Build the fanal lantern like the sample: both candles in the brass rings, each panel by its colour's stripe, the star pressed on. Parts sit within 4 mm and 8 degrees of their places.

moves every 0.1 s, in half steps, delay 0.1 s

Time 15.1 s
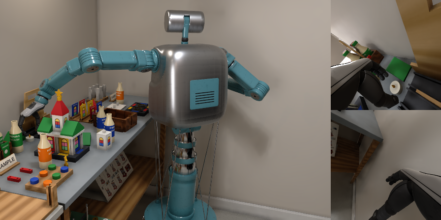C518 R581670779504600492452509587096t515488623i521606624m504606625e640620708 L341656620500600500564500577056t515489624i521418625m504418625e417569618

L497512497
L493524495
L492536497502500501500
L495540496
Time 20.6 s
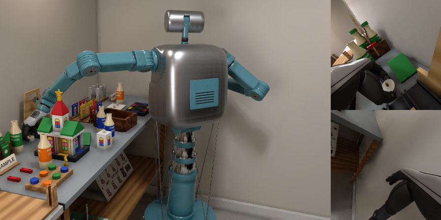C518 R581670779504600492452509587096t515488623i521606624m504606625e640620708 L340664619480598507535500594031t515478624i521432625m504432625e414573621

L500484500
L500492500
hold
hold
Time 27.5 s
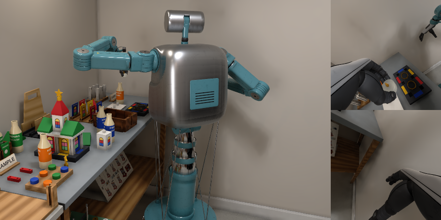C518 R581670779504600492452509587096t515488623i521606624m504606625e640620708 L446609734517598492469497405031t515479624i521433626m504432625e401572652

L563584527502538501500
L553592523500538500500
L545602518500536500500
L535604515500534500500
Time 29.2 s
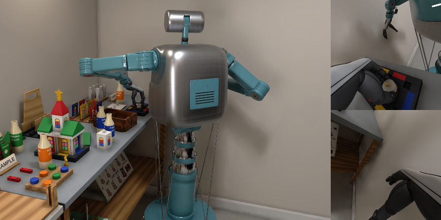C518 R581670779504600492452509587096t515488623i521606624m504606625e640620708 L464657741511598485427498432031t515479624i521433626m504432625e401589677

L497502503498500499500
L494504506496500499500
L494506504497500497500
L497506503
L500506500
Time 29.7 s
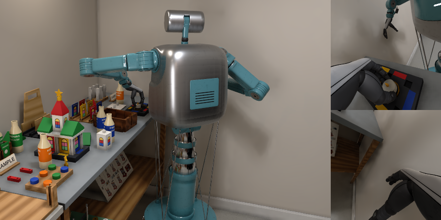C518 R581670779504600492452509587096t515488623i521606624m504606625e640620708 L463657742512598483427498432031t515479624i521433626m504432625e401589678

L500506500
L500506500
L500506500
L500506500
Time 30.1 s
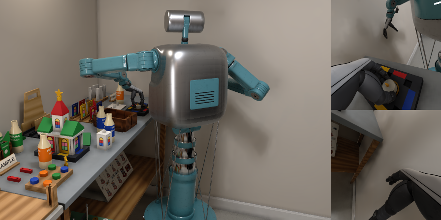C518 R581670779504600492452509587096t515488623i521606624m504606625e640620708 L463659742513598483427498432031t515479624i521433626m504432625e401590678

L500506500
L500506500
hold
L498500499
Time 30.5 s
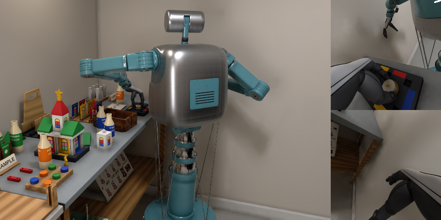C518 R581670779504600492452509587096t515488623i521606624m504606625e640620708 L463659742513598484427498432031t515479624i521433626m504433625e401591678

hold
hold
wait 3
Lt500494499i500504499m500502499
Lt500499500i500501500m500501500
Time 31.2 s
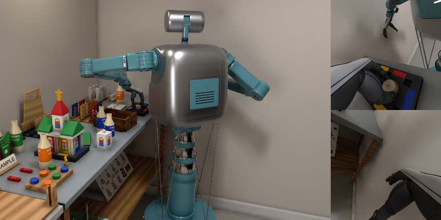C518 R581670779504600492452509587096t515488623i521606624m504606625e640620708 L463659742513598484427498432031t515479624i521433626m504433625e401590678

Lt500501500i500499500m500499500
Lt500501500i500498500m500498500
Lt500502500i500497500m500497500
Lt500502500i500497500m500496500
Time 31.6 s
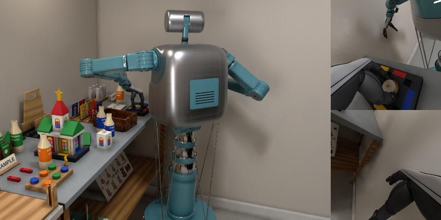C518 R581670779504600492452509587096t515488623i521606624m504606625e640620708 L463659742513598484427498432035t515481624i521431626m504432625e401590678

Lt500507500i500490500m500489500
Lt500509500i500488500m500488500
Lt500506500
hold
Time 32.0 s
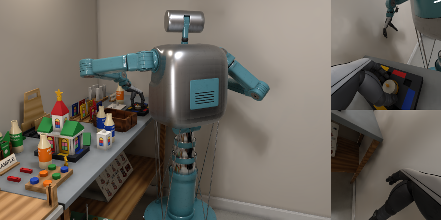C518 R581670779504600492452509587096t515488623i521606624m504606625e640620708 L463659742513598483427498432049t515486624i521423626m504422625e401591678

hold
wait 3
L500494500
L500482500
L495462502500498500500
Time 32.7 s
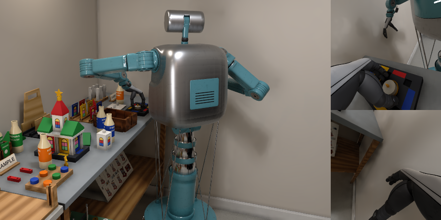C518 R581670779504600492452509587096t515488623i521606624m504606625e640620708 L463659742513598483427498432056t515489624i521418626m504418625e401590678

L488438504499494502500
L473422510501488503500
L453418519503480503500
L433428527503474503500
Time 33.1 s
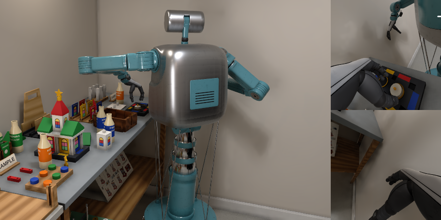C518 R581670779504600492452509587096t515488623i521606624m504606625e640620708 L460647743512598485430497428056t515489624i521418626m504418625e400585675

L416448532503470503500
L409470535503466503500
L403486540505464504500e499486485
L404494538504464506500
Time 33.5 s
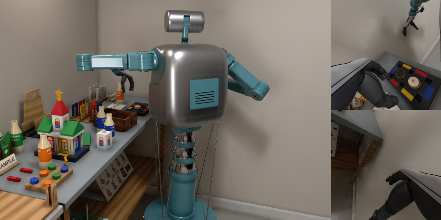C518 R581670779504600492452509587096t515488623i521606624m504606625e640620708 L443635750513599490447498415056t515489624i521418626m504418625e399581668

L404498536504464508500
L405500534502464507500
L406500532502464507500
L407500528502464507500
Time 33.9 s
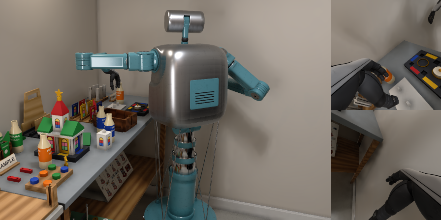C518 R581670779504600492452509587096t515488623i521606624m504606625e640620708 L423634758511599495472498404056t515489624i521418626m504418625e399579667

L408500526502464507500
L404500525502464507500
L400502524502462507500e500492517
L397504520502464507500
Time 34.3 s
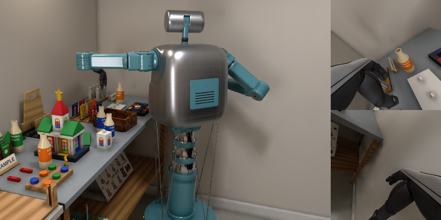C518 R581670779504600492452509587096t515488623i521606624m504606625e640620708 L402634764507600499498499400056t515489624i521418626m504418625e399579670

L398508519501466509500
L403526516499468508500
L412550515500470506500
L430566511500476506500
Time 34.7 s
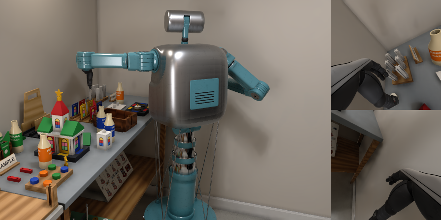C518 R581670779504600492452509587096t515488623i521606624m504606625e640620708 L378638769503600500527499404056t515489624i521418626m504418625e400581677

L457568506501484504500
L480560503499492502500
L493548502499496502500
L497534501
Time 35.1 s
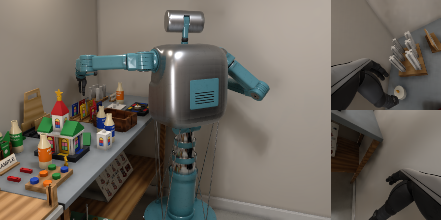C518 R581670779504600492452509587096t515488623i521606624m504606625e640620708 L370650770501600500536500407056t515489624i521418626m504418625e401585681

L498522499
L500512500
hold
L500502500
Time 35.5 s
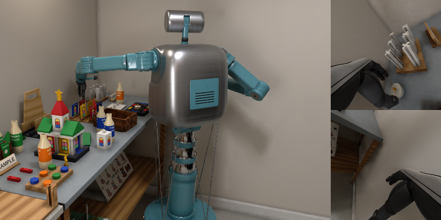C518 R581670779504600492452509587096t515488623i521606624m504606625e640620708 L370656770500600500537500407056t515489624i521418626m504418625e402588683

hold
hold
L500512500
L501524498
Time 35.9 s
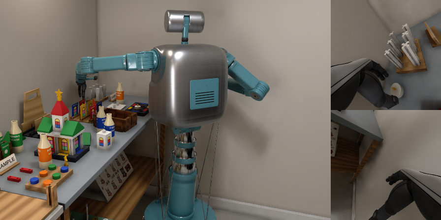C518 R581670779504600492452509587096t515488623i521606624m504606625e640620708 L370656770500600500537500407056t515489624i521418626m504418625e402588683

L501534498e504510508
L501538498e505512510
L500532500e506512508
L500522500
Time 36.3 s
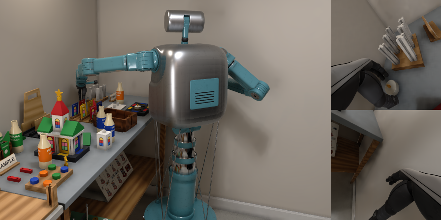C518 R581670779504600492452509587096t515488623i521606624m504606625e640619708 L370663770500600500537500407056t515489624i521418626m504418625e403590684

L500512500
hold
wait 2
Lt500494500i500504500m500505500
hold
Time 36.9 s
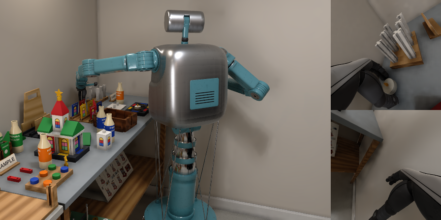C518 R581670779504600492452509587096t515488623i521606624m504606625e640620708 L370665770500600500537500407055t515488624i521418626m504419625e403592685

Lt500494500i500505500m500505500
Lt500495500i500505500m500505500
Li500506500m500505500
Lt500496500i500506500m500505500
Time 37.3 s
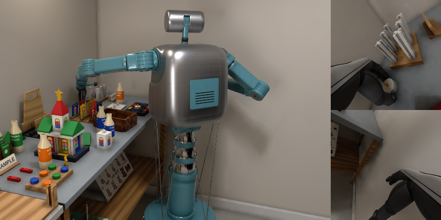C518 R581670779504600492452509587096t515488623i521606624m504606625e640620708 L370665770500600500537500407041t515482624i521425626m504425625e403591685

Lt500496500i500507500m500505500
Lt500496500i500507500m500505500
Lt500496500i500507499m500505500
Lt500501500i500501499m500505500
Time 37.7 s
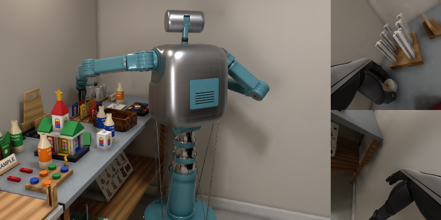C518 R581670779504600492452509587096t515488623i521606624m504606625e640620708 L370665770500600500537500407034t515479625i521431626m504431625e403591685

Lt500499500i500503499m499500500
Lt501494499i500505499m500500499
Lt501488498i500507499m500500499
Lt501490498m501502499
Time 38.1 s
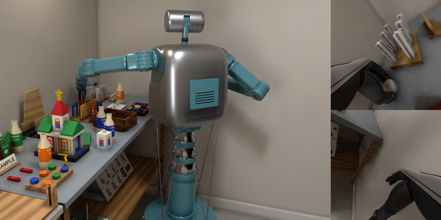C518 R581670779504600492452509587096t515488623i521606624m504606625e640620708 L370665770500600500537500407032t515479625i522432626m504432625e403591685

L500496500
L500490500
L500486500
L500482500
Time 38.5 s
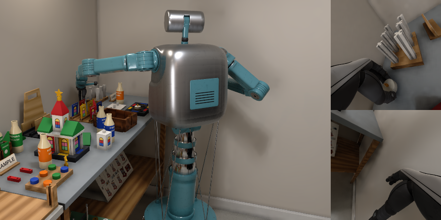C518 R581670779504600492452509587096t515488623i521606624m504606625e640620708 L370664770500600500537500407032t515479624i522432626m504432625e403591685

L500484500t501491498i499507498
Li499508498
L500498500
hold
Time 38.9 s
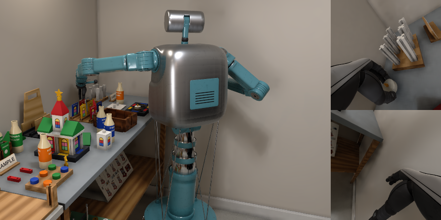C518 R581670779504600492452509587096t515488623i521606624m504606625e640620708 L370662770500600500537500407031t515479624i521432626m504432625e402590684

Lt501490498
L500492500m500503499
L500480500t501489498
L506458500500502500500
L515432499501506498500i499508498
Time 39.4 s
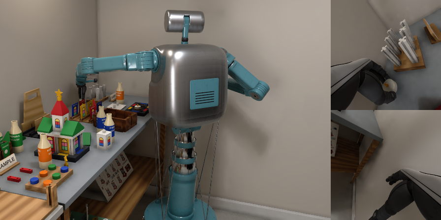C518 R581670779504600492452509587096t515488623i521606624m504606625e640620708 L370659770500600500537500407031t515478624i521432626m504432625e402589683

L531416496501510498500
L551414493500516500500e490458462
L570420493500522500500e492460463
L586434492499524497500
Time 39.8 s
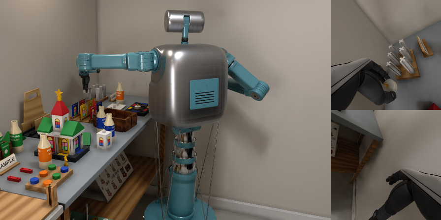C518 R581670779504600492452509587096t515488623i521606624m504606625e640620708 L378641769500600501528501404031t515478624i521432626m504432625e400582677

L597450490499526497500
L602464488499528497500
L607476487499528497500
L608484488499528497500
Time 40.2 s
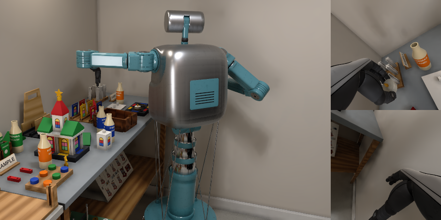C518 R581670779504600492452509587096t515488623i521606624m504606625e640620708 L402631766501600500507500400031t515478624i521432626m504432625e399577670

L610490490499530497500
L610496489499532497500e501492509
L612502489499532497500
L610506489499530497500
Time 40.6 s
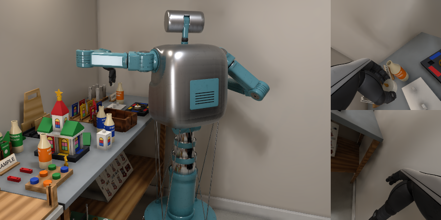C518 R581670779504600492452509587096t515488623i521606624m504606625e640620708 L422630764501600499487499401031t515478624i521432626m504432625e399576671

L608514488498528499500
L608518490500528500500
L606528489499528497500
L602538488499526497500
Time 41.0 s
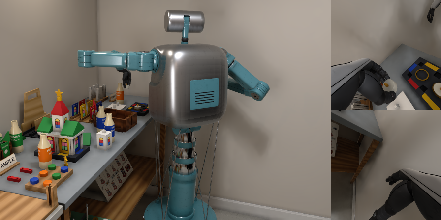C518 R581670779504600492452509587096t515488623i521606624m504606625e640620708 L448634761501600498464499407031t515478624i521432626m504432625e400578679

L593554489499524497500e510520548
L579568492501520498500
L559572496500516500500
L538566495500510500500
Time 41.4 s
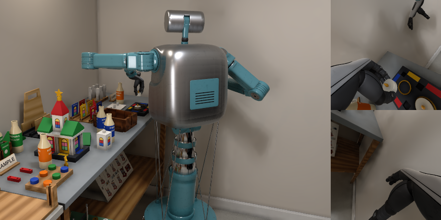C518 R581670779504600492452509587096t515488623i521606624m504606625e640620708 L465647759501600497450498413031t515478624i521432626m504432625e403584688

L518552498
L507538498
L503526499
L500518500
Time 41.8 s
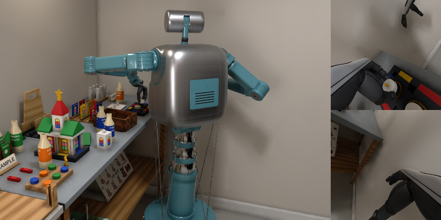C518 R581670779504600492452509587096t515488623i521606624m504606625e640620708 L468655759501600497449499414031t515478624i521432626m504432625e404589690

L500510500
hold
L500500500
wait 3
L497502501503502499500
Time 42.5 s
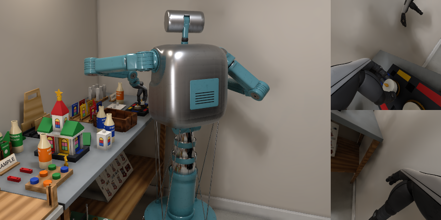C518 R581670779504600492452509587096t515488623i521606624m504606625e640620708 L468657759501600498449499414031t515478624i521432626m504432625e404591690

L497504501
L500506500501500498500
L500506500
L500506500
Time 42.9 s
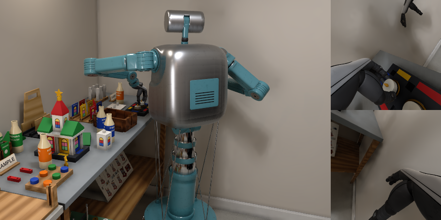C518 R581670779504600492452509587096t515488623i521606624m504606625e640620708 L468658759503600499448500414031t515478624i521432626m504432625e404591689

L500506500
L500506500
L500506500
L500506500
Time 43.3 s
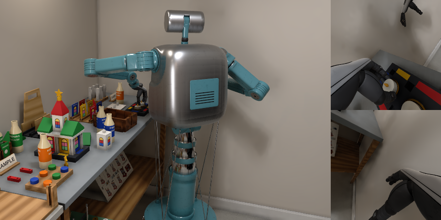C518 R581670779504600492452509587096t515488623i521606624m504606625e640620708 L468660759503600499448500414031t515478624i521432626m504432625e404592689

hold
L500502500
hold
hold
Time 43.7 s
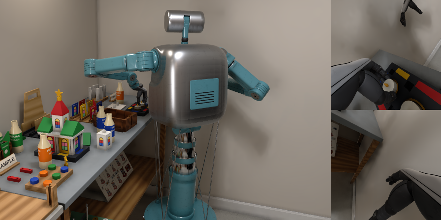C518 R581670779504600492452509587096t515488623i521606624m504606625e640620708 L468660759503600499448500414031t515478624i521432626m504432625e404592689

Lt501494499i500504499m500502499
Lt500499500i500501500m500500501
Lt500501500i500499500m500499500
Lt500502500i500498500m500498500
Lt500502500i500498500m500497500
Lt500503500i500497500m500497500
Lt500508500i500489500m500490500
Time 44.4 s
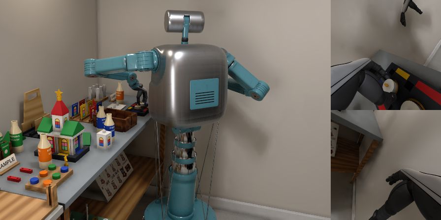C518 R581670779504600492452509587096t515488623i521606624m504606625e640620708 L468660759503600499448500414036t515481624i521430626m504430625e404592689

Lt500508500i500488500m500487500
Lt500505500m500490500
hold
hold
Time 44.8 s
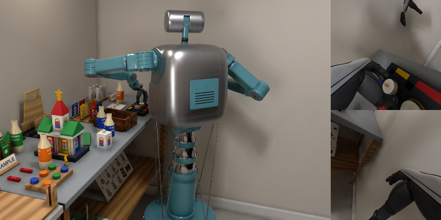C518 R581670779504600492452509587096t515488623i521606624m504606625e640620708 L468660759503600499448500414055t515488624i521419626m504418625e404592689

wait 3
L500496500
L500490500
L500480500
L500470500
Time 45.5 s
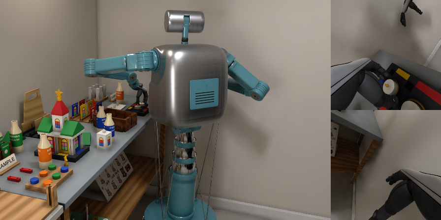C518 R581670779504600492452509587096t515488623i521606624m504606625e640620708 L468659759503600499448500414056t515489624i521418626m504417625e404591689

L500468500
L500476500
L499486502
L500494500
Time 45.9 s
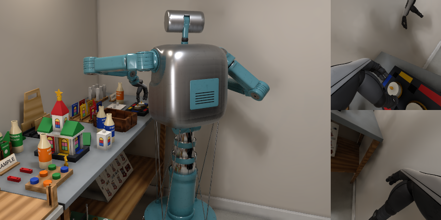C518 R581670779504600492452509587096t515488623i521606624m504606625e640620708 L468653759502600499448500414056t515489624i521418626m504417625e404589689

hold
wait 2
Lt500501500i499499500m500501500
Lt500506501i498493501m500511497
Lt500514501i496485500m500526482
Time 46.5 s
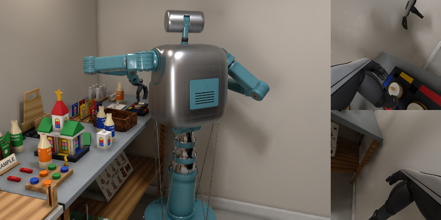C518 R581670779504600492452509587096t515488623i521606624m504606625e640620708 L468653759503600499448500414056t515489624i521418626m504417625e404589689

Lt500520499i495481498m501534464
Lt501518498i496484497m502527460
Lm502513471
hold
